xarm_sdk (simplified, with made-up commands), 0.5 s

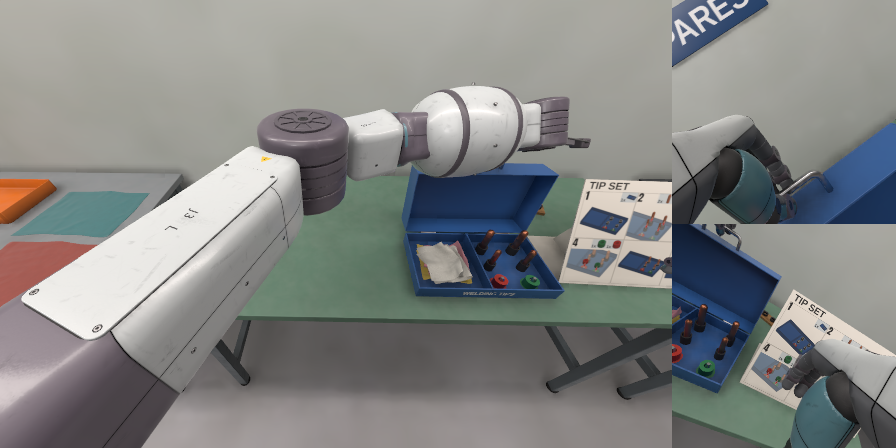R 465 -705 212, 0 0 -100, 98 -17 0, 90, tips 21 3 153, 30 113 155, 5 113 154. L 844 -422 287, 36 -5 -93, -92 13 -36, 1, tips 22 -44 153, 30 -66 155, 6 -65 153. Base. Head 0 44. Camera 199 0 647, 72 0 -69, 0 -100 0
right.set_servo_cartesian([464.9, -705.1, 211.8, -180.0, -0.1, 79.9])
right.set_gripper_position(643)
right.move_thumb(20.9, 2.8, 153.3)
right.move_index(29.7, 113.1, 154.6)
right.move_middle(5.5, 113.4, 154.5)
left.set_servo_cartesian([843.7, -422.2, 287.3, -158.8, -0.2, -98.0])
left.set_gripper_position(10)
left.move_thumb(21.7, -43.9, 153.1)
left.move_index(29.8, -66.3, 154.5)
left.move_middle(5.6, -65.1, 153.3)
base.move(0.0, 0.0, 0.0)
head.move(0.0, 44.0)

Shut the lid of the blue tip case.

right.set_servo_cartesian([463.9, -704.9, 212.1, -180.0, -0.1, 79.9])
right.set_gripper_position(644)
right.move_thumb(20.9, 2.7, 153.3)
right.move_index(29.7, 113.3, 154.6)
right.move_middle(5.5, 113.6, 154.5)
left.set_servo_cartesian([799.3, -422.3, 296.9, -155.4, 0.1, -97.9])
left.set_gripper_position(0)
left.move_thumb(22.6, -54.7, 150.0)
left.move_index(28.9, -58.2, 151.6)
left.move_middle(5.7, -63.5, 152.5)
base.move(-0.2, 0.0, 0.0)
